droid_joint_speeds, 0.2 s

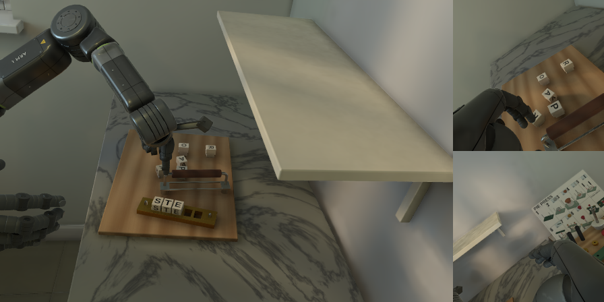R joints 121 61 -46 143 -101 90 -36, 371 -138 348, 52 78 -34, 83 -56 -2, 96, tips 15 -12 123, 21 106 124, 4 106 125, -13 107 122, -28 104 102. L joints 138 24 -125 93 101 -107 152, 517 235 117, 9 7 -99, 13 -99 -6, 38, tips 15 -20 125, 24 -73 126, 6 -73 126, -10 -40 66, -21 -39 60. Torso joints 175. Base. Camera 578 -512 691, 9 82 -57, 99 -2 13

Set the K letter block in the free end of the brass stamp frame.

[0.01, 0.00, 0.00, 0.00, 0.01, 0.00, 0.00, 0.00, 0.000, 0.000, 0.000, 0.000, 0.000, 0.000, 0.000, 0.000, 0.000, 0.000, 0.000, 0.000, 0.000, 0.000, 0.000, 0.00, 0.32, -0.15, -0.03, 0.15, -0.01, 0.30, 0.68, 0.001, -0.010, 0.000, 0.000, 0.007, 0.000, 0.000, 0.010, -0.003, 0.000, 0.000, 0.000, -0.001, 0.000, -0.005, -0.002, 0.000, 0.000, 0.00]
